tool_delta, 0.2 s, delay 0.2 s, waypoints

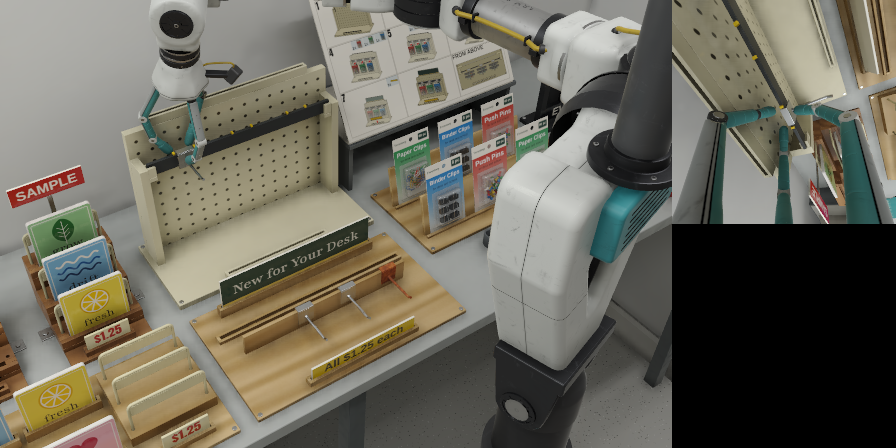R -259 824 1117, -13 97 18, -40 11 -91, 31, tips 0 -21 199, 21 12 199, -18 10 199. Base. Camera 1048, 0 66 75, 100 0 0

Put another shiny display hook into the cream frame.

R501500500500500500499t500501500i499499500m501499500 B500500500
